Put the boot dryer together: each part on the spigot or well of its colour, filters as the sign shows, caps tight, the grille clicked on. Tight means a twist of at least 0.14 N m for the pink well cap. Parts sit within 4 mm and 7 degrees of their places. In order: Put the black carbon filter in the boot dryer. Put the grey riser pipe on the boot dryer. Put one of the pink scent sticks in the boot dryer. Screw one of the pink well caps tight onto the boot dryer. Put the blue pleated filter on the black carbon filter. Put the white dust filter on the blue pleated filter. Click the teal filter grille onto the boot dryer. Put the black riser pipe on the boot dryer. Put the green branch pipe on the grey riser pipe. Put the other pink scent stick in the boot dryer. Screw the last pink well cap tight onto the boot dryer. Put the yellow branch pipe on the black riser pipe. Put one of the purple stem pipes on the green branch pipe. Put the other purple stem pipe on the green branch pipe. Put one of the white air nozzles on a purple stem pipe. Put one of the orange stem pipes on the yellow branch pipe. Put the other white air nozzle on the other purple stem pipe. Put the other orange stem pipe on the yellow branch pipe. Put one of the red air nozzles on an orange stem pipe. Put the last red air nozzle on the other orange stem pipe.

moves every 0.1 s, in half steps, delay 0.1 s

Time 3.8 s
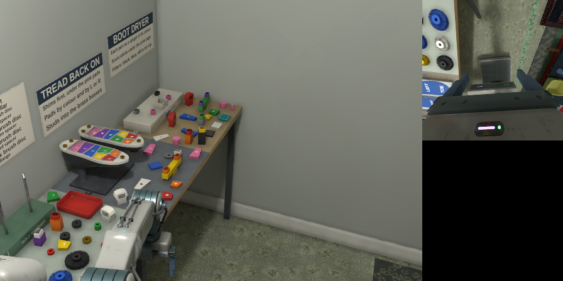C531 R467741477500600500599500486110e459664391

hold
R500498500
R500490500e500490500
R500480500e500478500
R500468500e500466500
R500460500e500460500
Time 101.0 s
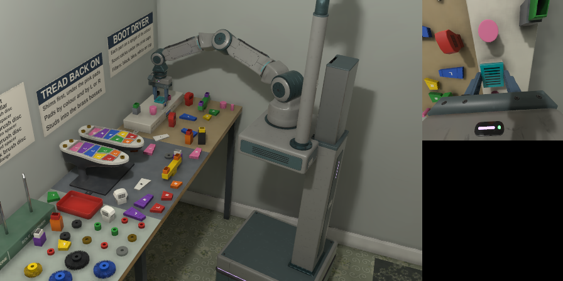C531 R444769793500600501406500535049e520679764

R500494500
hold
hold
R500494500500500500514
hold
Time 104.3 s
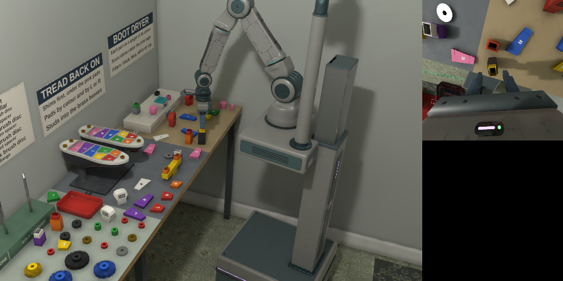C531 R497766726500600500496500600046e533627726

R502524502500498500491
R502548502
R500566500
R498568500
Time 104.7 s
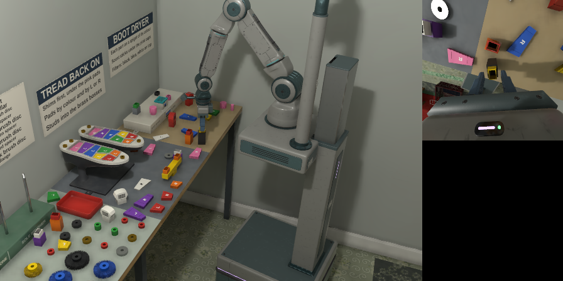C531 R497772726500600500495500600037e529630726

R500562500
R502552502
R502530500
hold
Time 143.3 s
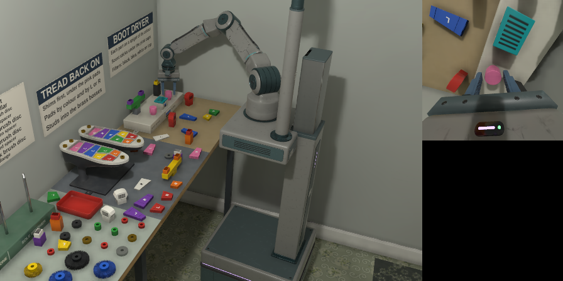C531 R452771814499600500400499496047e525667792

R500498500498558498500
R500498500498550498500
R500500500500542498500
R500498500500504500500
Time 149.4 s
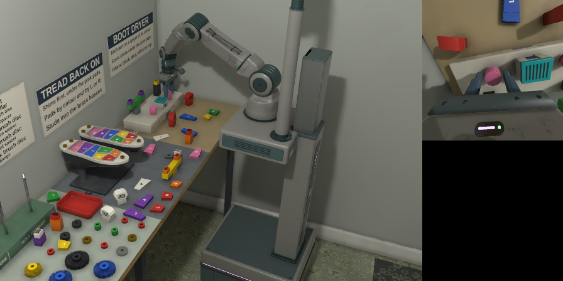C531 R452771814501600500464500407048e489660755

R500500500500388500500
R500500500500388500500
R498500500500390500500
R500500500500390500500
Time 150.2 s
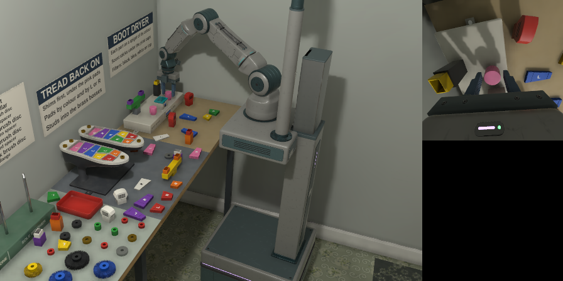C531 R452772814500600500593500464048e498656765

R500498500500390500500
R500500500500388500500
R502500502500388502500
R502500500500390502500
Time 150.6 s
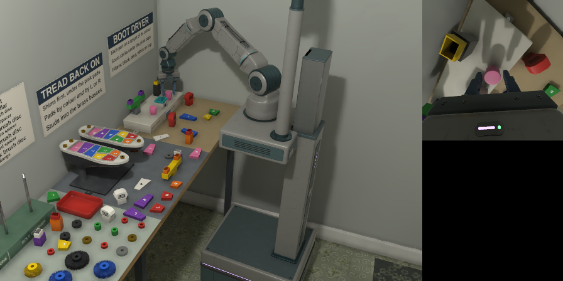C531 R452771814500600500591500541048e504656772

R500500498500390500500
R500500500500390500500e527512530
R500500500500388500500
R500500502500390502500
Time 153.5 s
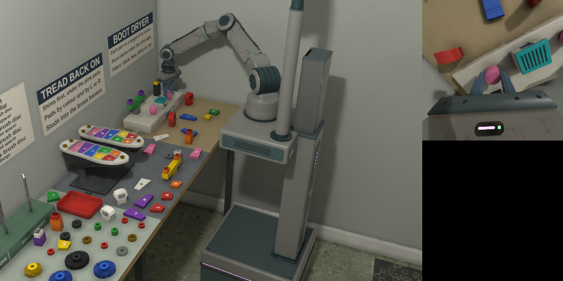C531 R452771814500600500424500435035e526670793

R500500500500620498500
R502500500500620498500
R502500500500618498500
R502500500500618498500e481484481
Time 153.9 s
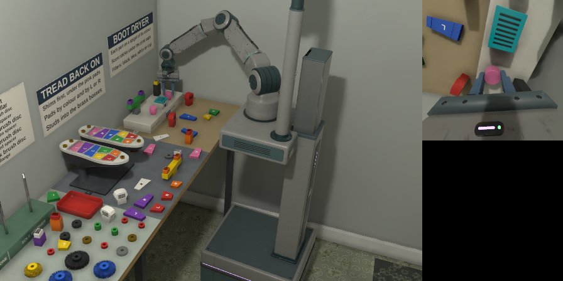C531 R452772814500600500401500513035e521665789

R502500500498618498500
R502500500498618498500
R502500500498618498500
R502500500498618498500
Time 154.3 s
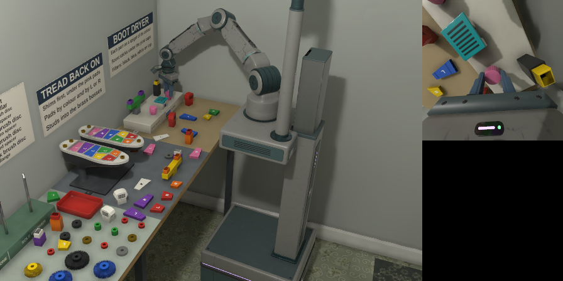C531 R452772814499600500442499582035e517661785

R502500500497618496500
R502500500497618496500
R502500500498618498500
R502500500498618500500
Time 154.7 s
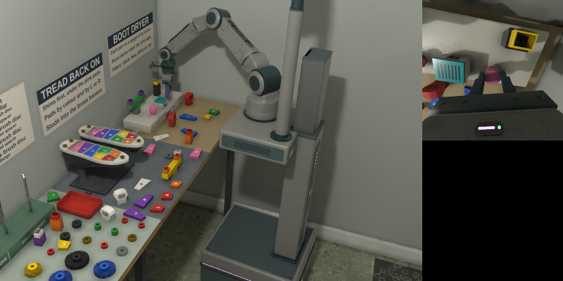C531 R452772814500600501521499598035e511658779

R502500500498618500500
R502500500498618500500
R502500500498618500500e478498479
R502500498498618500500
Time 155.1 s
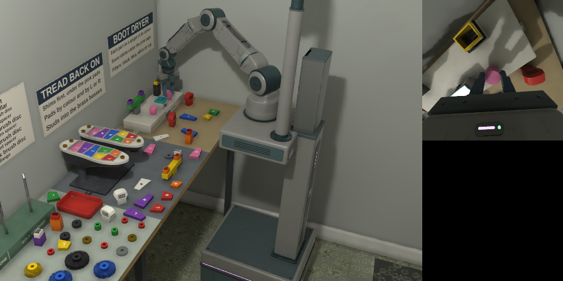C531 R452772814500600501586499550035e505656772

R502500498498618500500
R502500498498618500500
R502500500498618500500
R502500500498618500500
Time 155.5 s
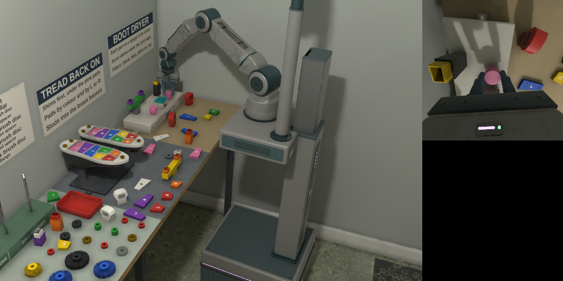C531 R452772814500600501595500470035e500656767

R502500500500618500500
R502500500500616498500
R502500500500616498500
R502500500500618498500
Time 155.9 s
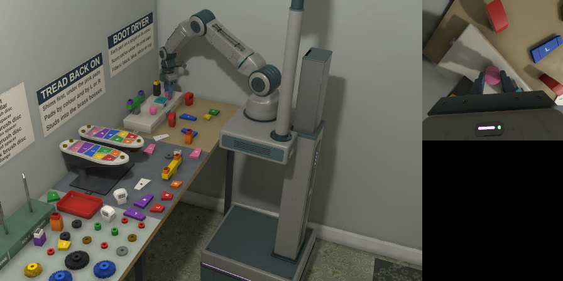C531 R452772814500600500542500409035e494657761

R502498500500618498500
R502498500500618498500e478512475
R502498500498618498500
R502498500498612498500
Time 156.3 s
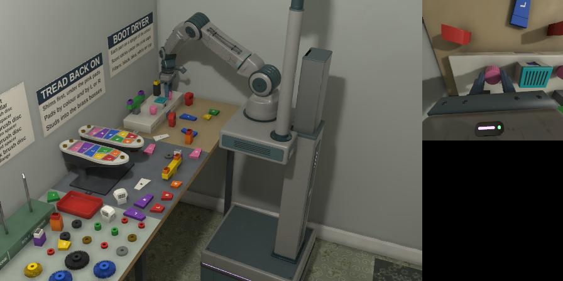C531 R452772814500600501462501407035e489659755

R500498500500574500500e480514477
hold
R497500505500508502500
hold
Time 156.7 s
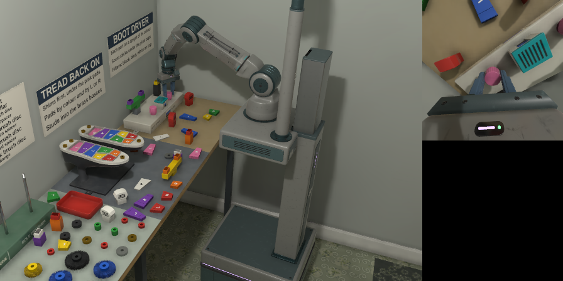C531 R452771814501600500421500438035e486662751

R499500504500502500514
hold
hold
hold
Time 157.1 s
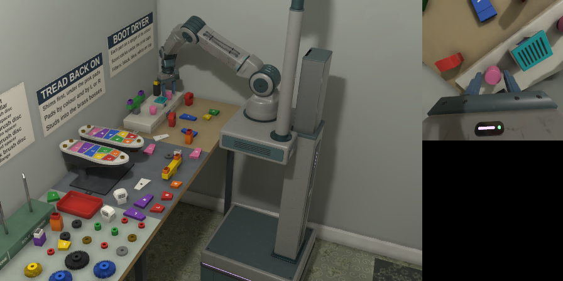C531 R452771814501600500421500439049e486662751

R500496498
R501478496500498500500
R502460486500494500497
R505454457500484502500
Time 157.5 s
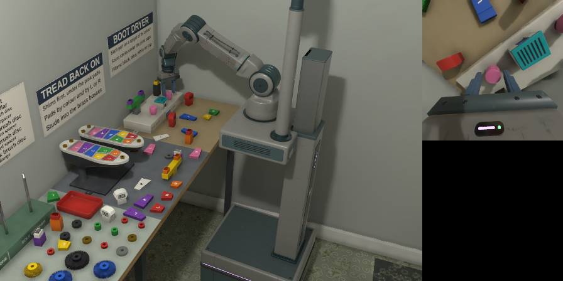C531 R452769814500600500421500439047e486661751

R507462424500472500500
R509476399500464500500
R511486387500460500500
R512494380500456500500
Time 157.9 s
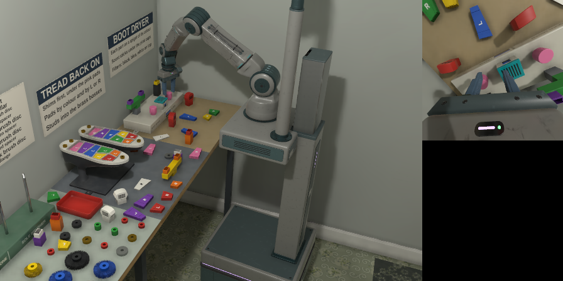C531 R454762798500600500435500424046e489649742

R512496378500454498500
R512498378500452498500
R512498382500450500500
R512498382500450500500
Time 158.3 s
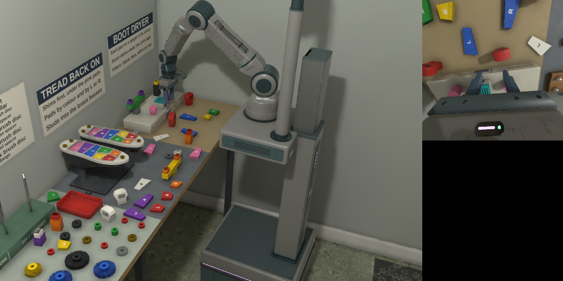C531 R456762773500600500463500407046e493639729

R512498382500450500500
R512498378500448500500
R512498380500448500500
R512500382500448500500
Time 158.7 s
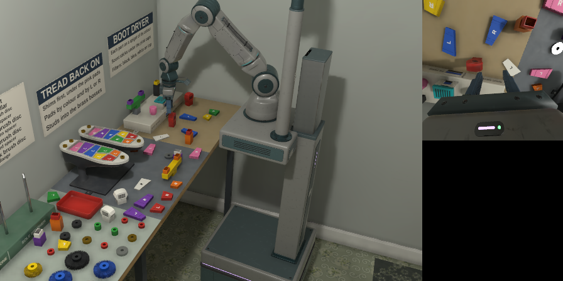C531 R458761749500600501499501400046e498632718

R512500380498448498500
R512500380498446498500
R512500380500448500500
R512500380500448500500e517488457
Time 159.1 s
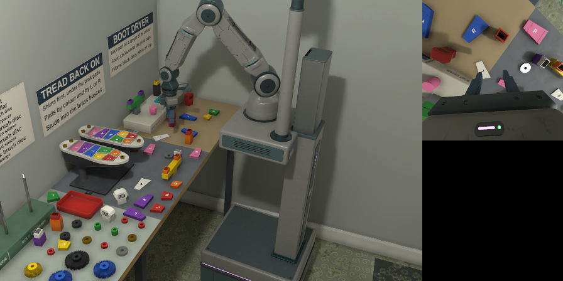C531 R461761725500600500536500407046e502628708

R512500380500450500500
R512502382498450500500
R512502382498452500500
R512502382500454500500
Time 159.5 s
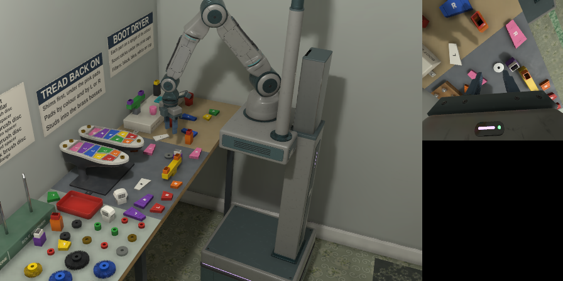C531 R463762700500600500566500425046e506626698

R512502380500454500500
R512506380500456500500
R513512386500460500500
R510524405498466500500
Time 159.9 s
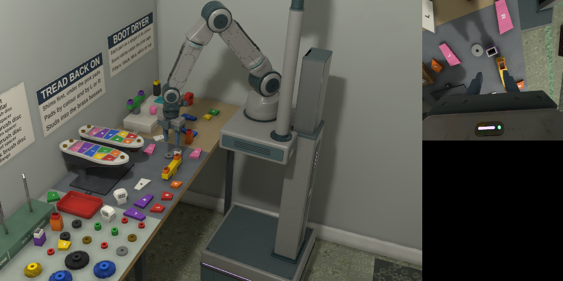C531 R465763676500600501586501449046e508627686

R508532428498472498500
R503536461
R502534486500494500500
R500524500
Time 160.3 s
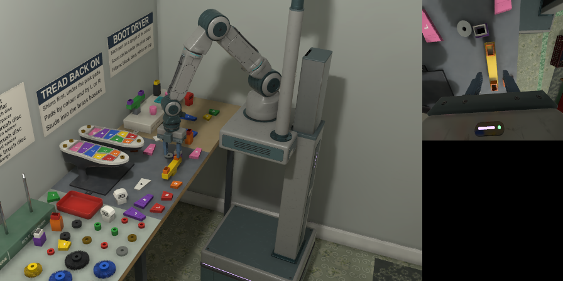C531 R466769663500600500593500464046e506632678

R500512502
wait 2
R500500500
hold
R500502500500500500491
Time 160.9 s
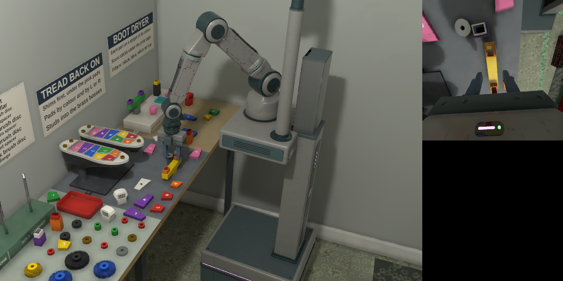C531 R466771663500600500593500464046e504635677

R498516498
R497532496
R497548496
R498552498
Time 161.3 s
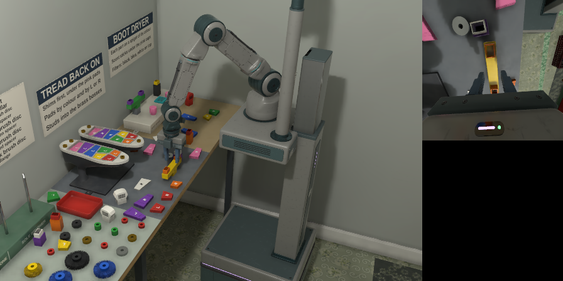C531 R466776663500600500593500464037e502637676

R500546500
R500534500
R500518500
R500506500
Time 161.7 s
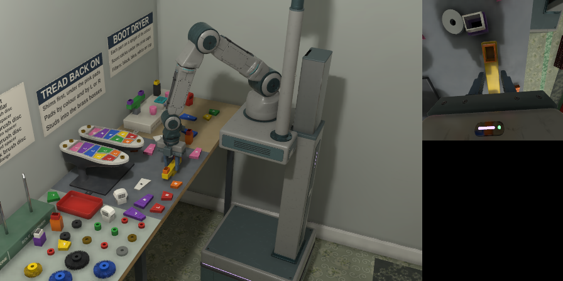C531 R466784663500600500593500464037e497644673

hold
R502500502500500500463
hold
hold
hold
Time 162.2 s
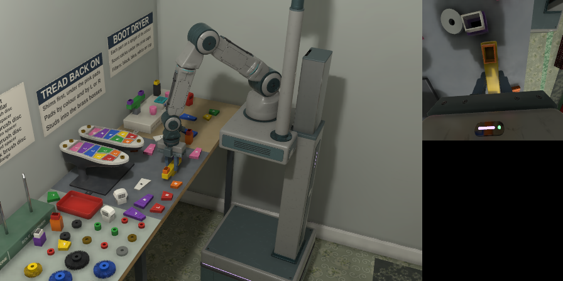C531 R466785663500600500593500464026e497644673

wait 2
R500476500
R499450504
R497428519
R493424542e531444551
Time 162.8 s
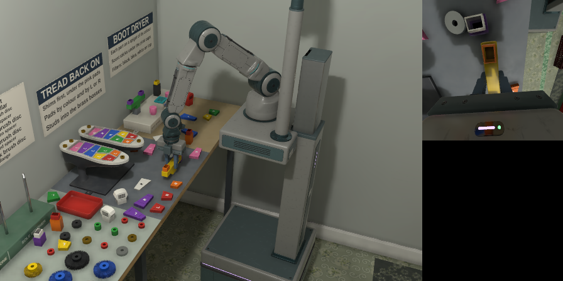C531 R466780663500600500593500464026e499641674

R488432571e522448569
R486446596e513458575
R486460608e507468574
R482470611e504478572
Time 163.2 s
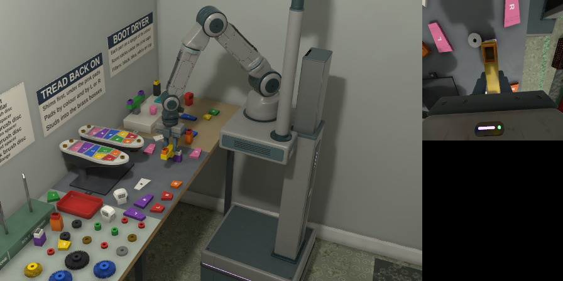C531 R464767676500600500593500464026e504630687

R483476613e502484571
R483478613e504486568
R483480613e503490566
R483480613e503492564
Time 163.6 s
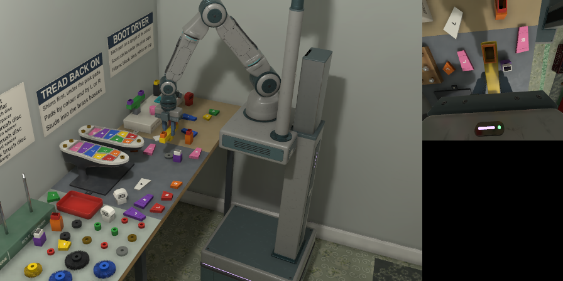C531 R461761699500600500593500464026e505626702

R483482614e503494562
R483482614
R485484612500500500500
R483482613
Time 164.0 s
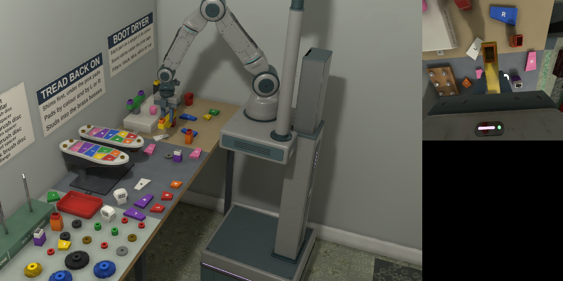C531 R458757722500600500593500464026e505625715

R483484613
R483484614
R483482613
R485482614
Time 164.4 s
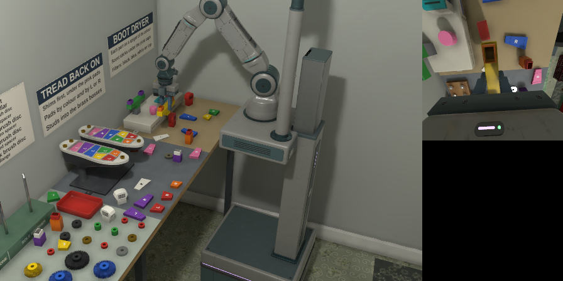C531 R454754745500600500593500464026e506627726

R485482612
R483482614
R483482613
R483482613
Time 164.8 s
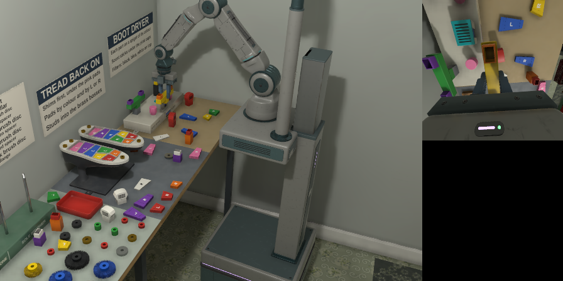C531 R451750768500600500593500464026e505630737

R483482613
R483480614
R485482614
R485480612500500502500
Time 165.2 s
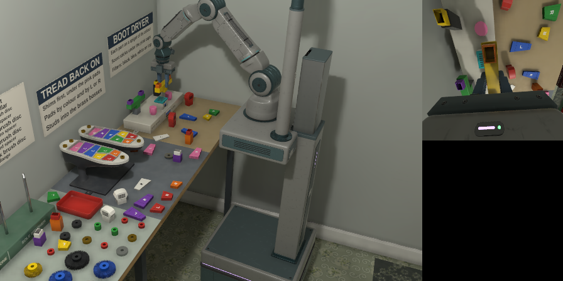C531 R448747791501600500593499464026e504636748

R485482612
R484484608
R486492596
R489500577
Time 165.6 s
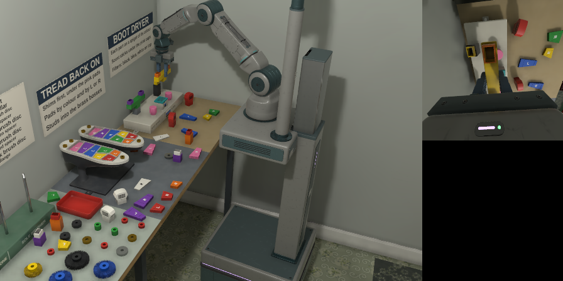C531 R445743814500600500593500464026e502646760

R494514546
R497526517
R498526500
R500518498
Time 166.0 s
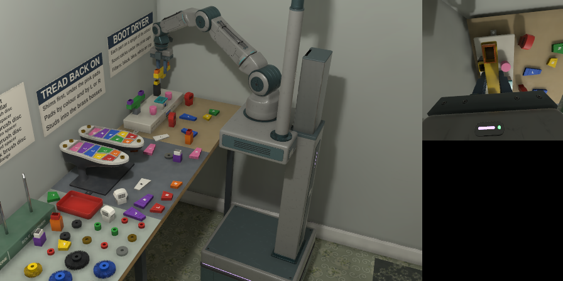C531 R443745825500600500593500464026e500654766

R500510500
R500506500
R500502500
hold
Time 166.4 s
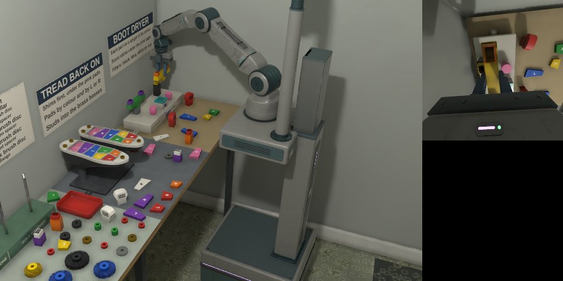C531 R443748824500600500593500464026e500656766

hold
R492500503
R483504507
R475508510
R473508511498500500500
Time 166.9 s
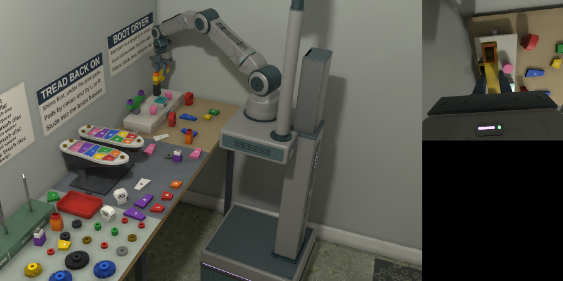C531 R441748825500600500593500464026e499658767

R473508511
R477512510
R487516506
R496518501
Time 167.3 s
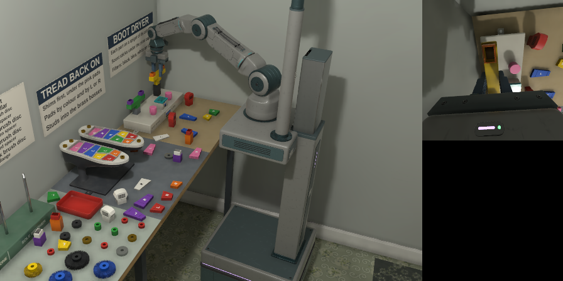C531 R436751827500600499593500464026e496665769

R500522500
R500522500
R500520500
R500514500
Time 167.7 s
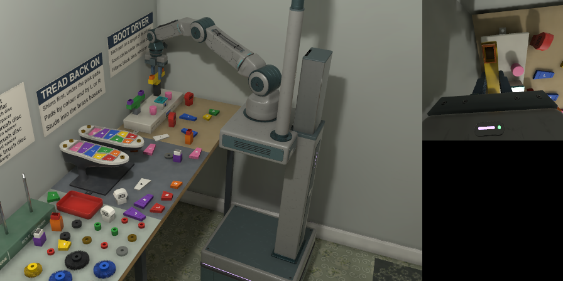C531 R435755828500600499593500464026e495668770

hold
hold
R500508500500500500514
hold
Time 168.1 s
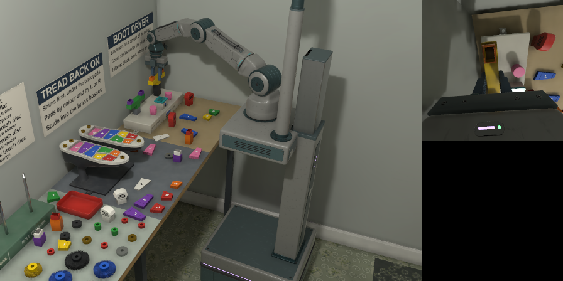C531 R435756828500600500593500464026e495669770

hold
hold
R500494500
R500474500
